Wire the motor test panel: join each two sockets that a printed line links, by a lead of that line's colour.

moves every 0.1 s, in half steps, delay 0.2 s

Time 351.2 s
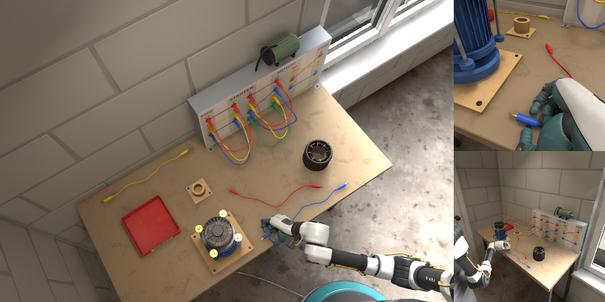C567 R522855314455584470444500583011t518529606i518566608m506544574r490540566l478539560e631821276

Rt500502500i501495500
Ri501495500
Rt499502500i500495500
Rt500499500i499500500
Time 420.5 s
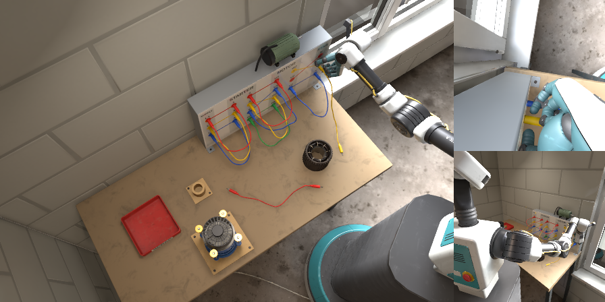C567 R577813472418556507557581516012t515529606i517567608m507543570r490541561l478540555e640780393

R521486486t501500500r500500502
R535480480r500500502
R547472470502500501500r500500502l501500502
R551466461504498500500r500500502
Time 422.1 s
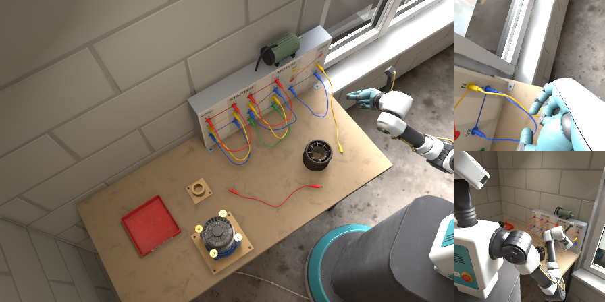C567 R599801430419549531558561555011t517529606i517566608m507543574r490540566l479540559e678811371

hold
hold
hold
hold
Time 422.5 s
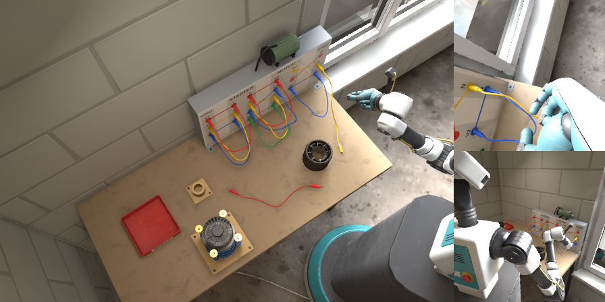C567 R600801431419549531558561555011t517529606i517566608m507543574r490540566l479540559e678812370

R496498498
R496498498
hold
hold
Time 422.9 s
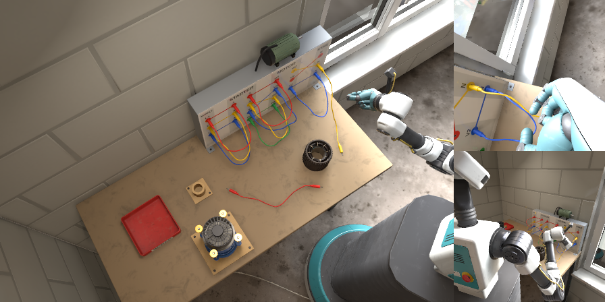C567 R599801431419549531558561555011t517529606i517566608m507543574r490540566l479540559e678812370

B500500502
B501501513
B501503530
B502504547
B502505558
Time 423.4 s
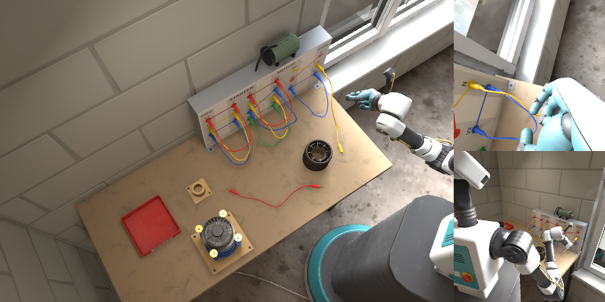C567 R597801430418549530557561555011t517529606i517566608m507543574r490540566l479540559e676812370

B502506563
B502506562
B502505556
B502504541
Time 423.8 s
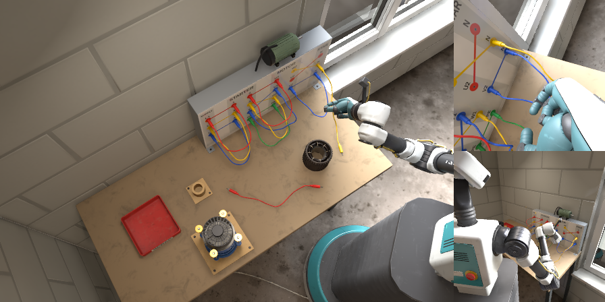C567 R573801418415549517547561564011t517529606i517566608m507543574r490540566l479540559e661812371

B501502523
B501501511
B501501517
B502503534
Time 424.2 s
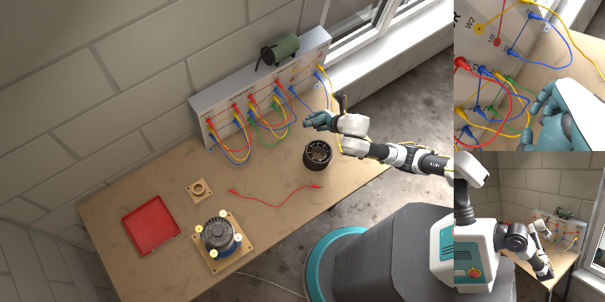C567 R556801405413549506539561569011t517529606i517566608m507543574r490540566l479540559e649812370

B503504550
B504505560
B504505564
B504505561
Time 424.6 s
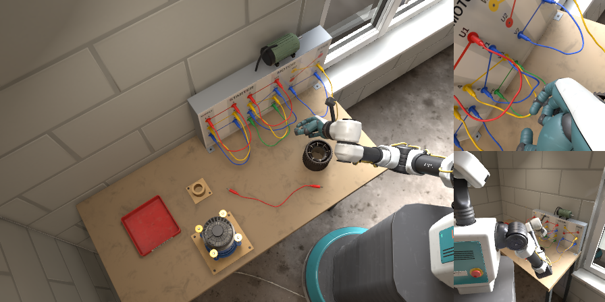C567 R545801395413549498532561572011t517529606i517566608m507543574r490540566l479540559e640812369

B504504551
B503503536
B501501517
hold
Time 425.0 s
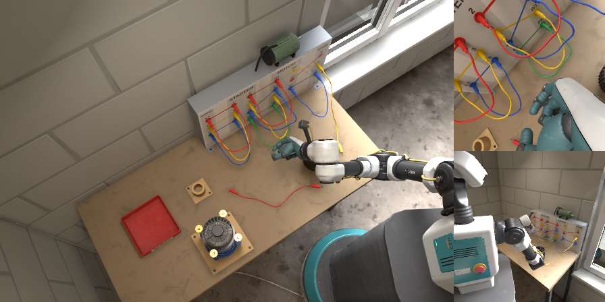C567 R524801373415549483519561577011t517529606i517566608m507543574r490540566l479540559e623812364

hold
hold
hold
hold
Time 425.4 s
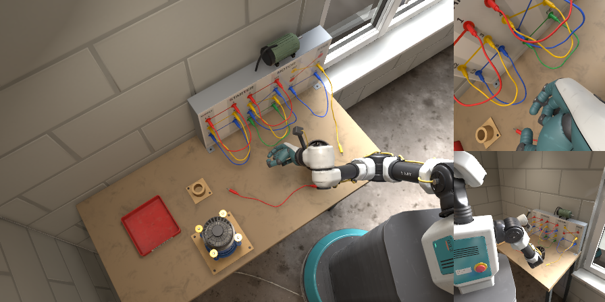C567 R521801369415549480517561578011t517529606i517566608m507543574r490540566l479540559e621812363

R489502499501502498500
R478510500504504496500
R461526498508504488500
R445542493513504484500
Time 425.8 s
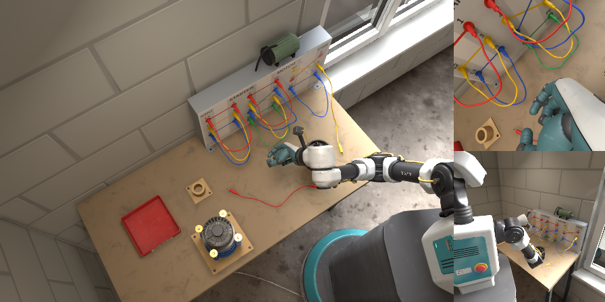C567 R521801369415549480517561578011t517529606i517566608m507543574r490540566l479540559e620812362

R435558483518500478500
R432570470524494474500
R439576461530488471500
R452576453533482470500
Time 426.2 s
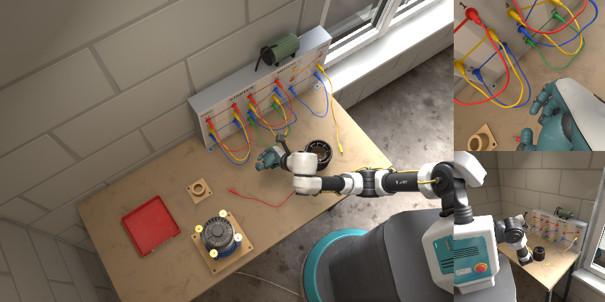C567 R511810369421559486525552582011t517529606i517566608m507543574r490540566l479540559e608814347

R463578445536478469500
R468576444537478471500
R474574453533482479500
R480570465530484486500
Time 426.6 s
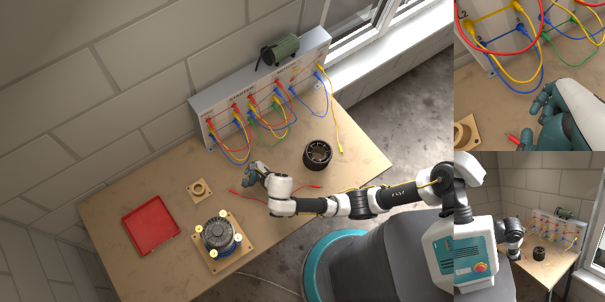C567 R500827360437577493523527594011t517529606i517566608m507543574r490540566l479540559e600812328

R487562482521490493500
R492550494514494498500
R496534500510498503500
R500520500505498503500
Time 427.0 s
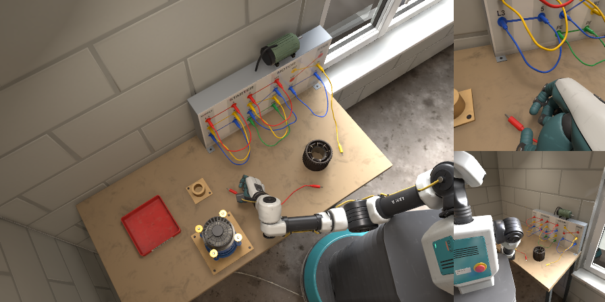C567 R496842353447585504514504599011t517529606i517566608m507543574r490540566l479540559e598811320

R501508498
hold
hold
hold
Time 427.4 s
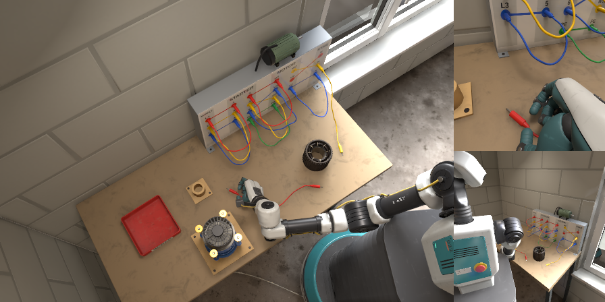C567 R495848353446584507512500599011t517529606i517566608m507543574r490540566l479540559e598811320

hold
R502496501
R504496502
R504496502
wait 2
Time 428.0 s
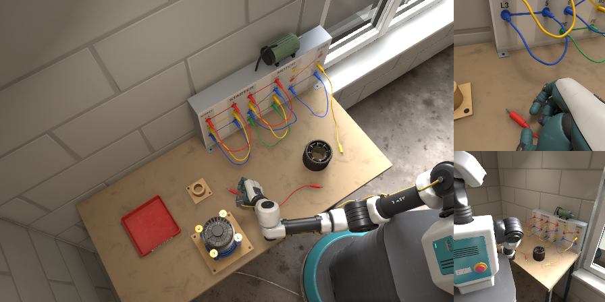C567 R495848354446584507512500599011t517529606i517566608m507543574r490540566l479540559e598811320

hold
R497498501
R492504503
R487512507502500501500
R485518508
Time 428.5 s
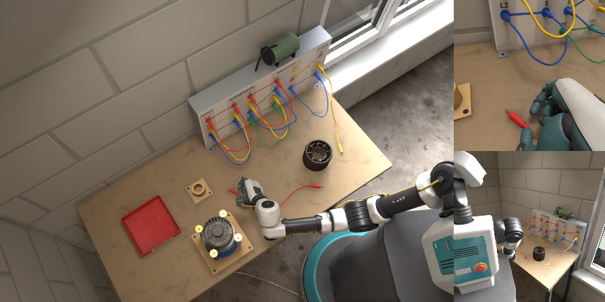C567 R495848354446584507512500599011t517529606i517566608m507543574r490540566l479540559e598811320

R485520508
R487520507
R494518504
R497510501
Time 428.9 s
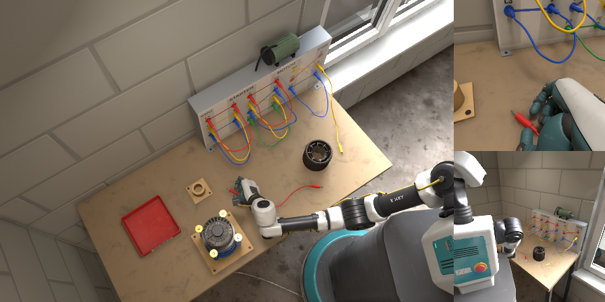C567 R492852356446584507513499599011t517529606i517566608m507543574r490540566l479540559e594809322

hold
hold
Rt500504500i501495500
hold
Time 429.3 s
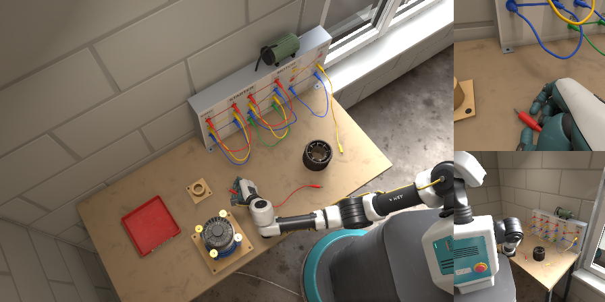C567 R490855357446584507512499599011t517529606i517566608m507543574r490540566l479540559e593808322

Rt500504500i500495500
Ri500495500
Rt500502500i501495500
Rt500499500i500499500
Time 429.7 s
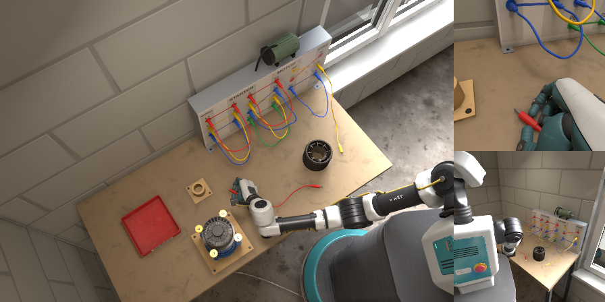C567 R490855357446584507512499599005t518532606i518561608m507543574r490540566l479540559e593808322

Rt500502498i500497498m500500499r500500499
Rt500507496i501493495m500500497r500500497l500500497
Rt501510495i502491494
R505490498t501510496i502490495m500500497r500500497
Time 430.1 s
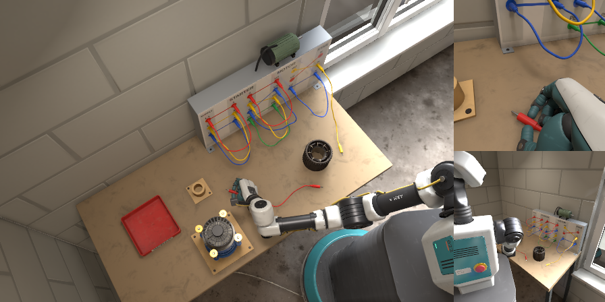C567 R490855357446584507513499599003t518533606i518558608m507543574r490540566l479540559e593808322

R507476499500502500500i502490495m500500497r500500497l501501498
R515452501504504497500t501508497i501491496m500500497r500500497l501501498
R526428506508504493500t501504498i501495497m500500497r500500497l501501498
R543408513513506487500t501503499i501496498m500500497r500500497l500500498
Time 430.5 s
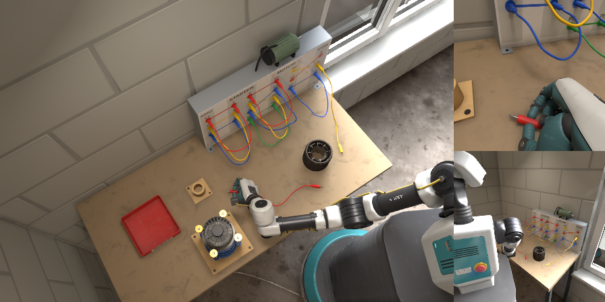C567 R491853357446584507513499599000t517535605i519556607m507543570r490540562l479540556e593808322

R557398520518508482500t501504498i501495497m500500497l500500498
R567394523520510479500t501506497i501493496m500500497r500501498l500500498
R569392523522512478500t501507497i501492496m500501498l500501498
R569390523523512476500t501508496i502491495m500501498r499501498
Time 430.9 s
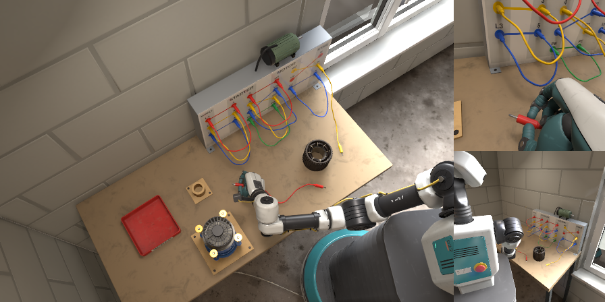C567 R499837360454587516516490598000t517535605i519556608m507543566r490540559l479541553e596810321

R571392524523512476500t501509495i502490494m500501499r499501499
R573394523524514479500t501510495
R575398520526516479500t501511495i502488494r500502499
R582402514529518483500
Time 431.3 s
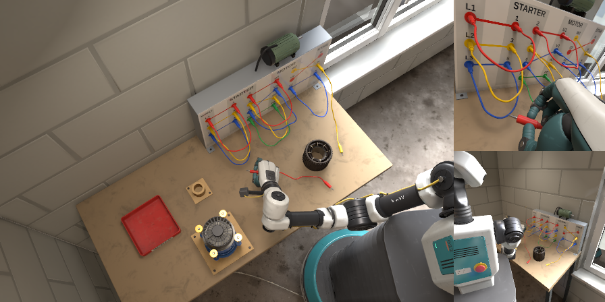C567 R513816366470589533521473594000t517535605i519556608m507545563r490542557l478542551e597810321

R589408509533522488500
R596418506538526492500
R601420504540528496500t504512493
R602422502542528497500
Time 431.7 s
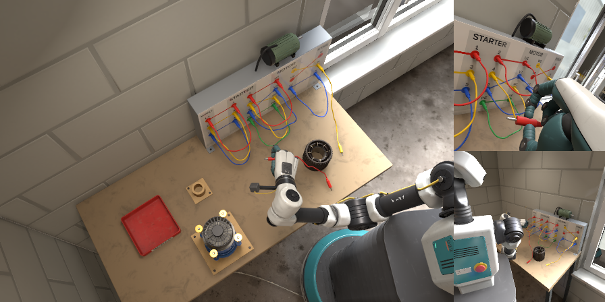C567 R530797370485584552527453584000t516535606i523555608m507545563r490543556l478542551e598811322

R600424501542526497500
R591430501538526495500
R582436501533524496500
R560452501526516497500
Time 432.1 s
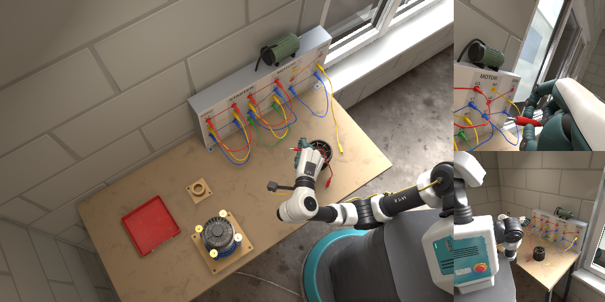C567 R551781372498567575540432562000t516535606i523554608m507545563r490543556l478542551e604815323

R538468499517510497500
R519482498510506498500t504511494i497491494
R506492496t504507496i496494496
Rt504506497i498496497
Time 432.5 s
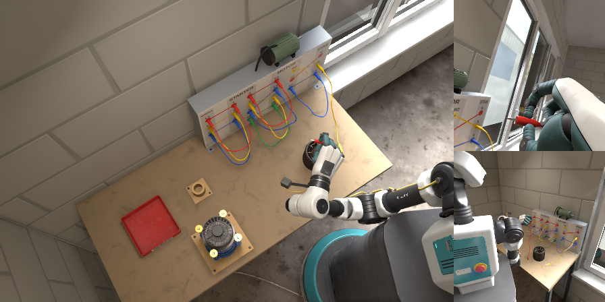C567 R564771373509552585545422543000t516535606i524554608m507545563r490543556l478542551e608817328

Ri501496498
hold
Ri501495497
hold
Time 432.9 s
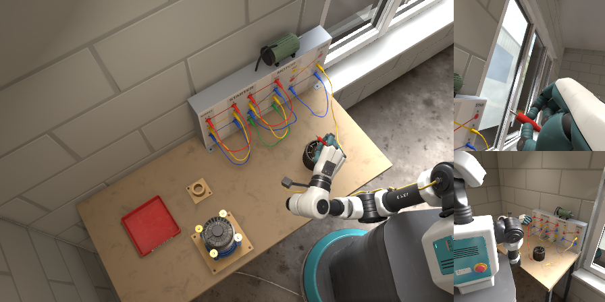C567 R565770373510550586545421541001t519535606i519556608m507545563r490543556l478542551e609817328

R501498498
Rt500505498
R502498496
hold
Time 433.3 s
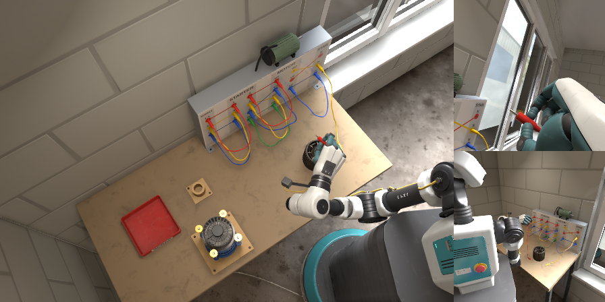C567 R565770373510550586545421541001t520535606i519556608m507545563r490543556l478542551e609817328

hold
hold
B497498495
B488494482
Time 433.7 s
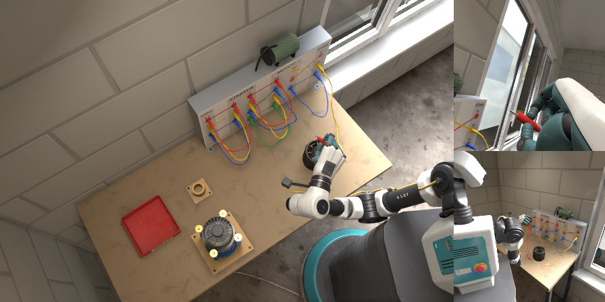C567 R565770373510550586545421541001t519535606i519556608m507545563r490543556l478542551e609817328

B477489466
R512496504499500502500 B470485455
B469485455
B475488463
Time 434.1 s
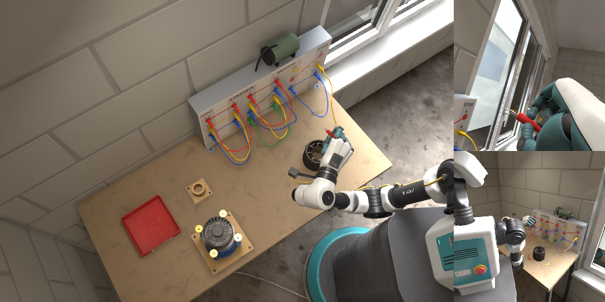C567 R576770381516550585547420538001t519535606i519556608m507545563r490543556l478542551e616817333

B486493480
Rt499505498 B493495488
B490492481
B481486466
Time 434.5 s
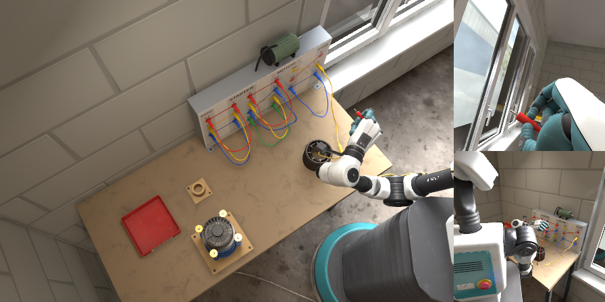C567 R598770393523551583552421534001t519535606i519556608m507545563r490543556l478542551e631817341

B473482456
B472481455
B478484464
B488491481
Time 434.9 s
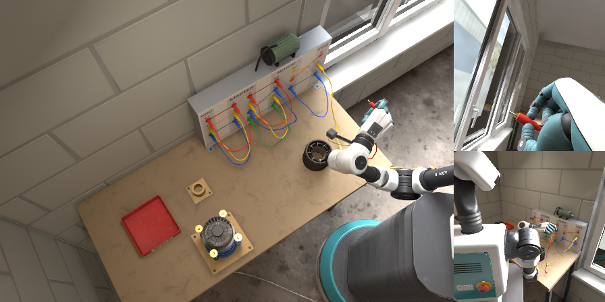C567 R615770404532551580554421528001t518535606i519556608m507545563r490543556l478542551e644817349

hold
hold
hold
R507498504
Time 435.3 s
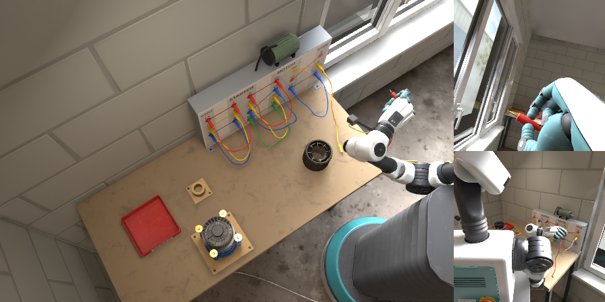C567 R627770409536551578556421526001t518535606i519556608m507545563r490543556l478542551e654816353

hold
hold
hold
hold
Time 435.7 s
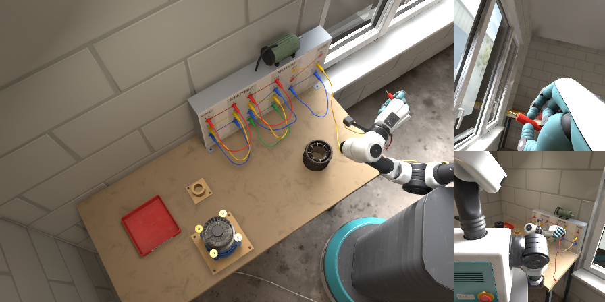C567 R626770409536551578556421526001t518535606i519556608m507545563r490543556l478542551e654817354

hold
hold
hold
hold
